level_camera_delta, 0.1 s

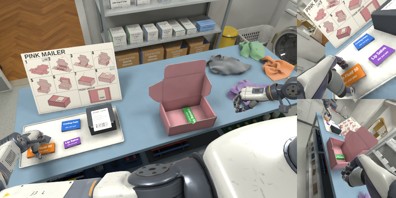R 399 692 580, -16 99 7, -89 -17 42, 0, tips 15 41 124, 24 50 125, 6 50 125, -10 41 60, -22 40 55. L -456 808 453, 0 100 -1, 26 -1 -97, 66, tips 15 -6 124, 23 -87 125, 6 -87 125, -10 -40 67, -21 -39 60. Base. Camera 833, 1 74 68, 100 -1 0

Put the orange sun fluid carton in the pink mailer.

R500500500t501503499i500498499m500499499r500500499l501501499 L500508499500500500501t500500500i500500500m500500500r500500500l500501499 B500500500
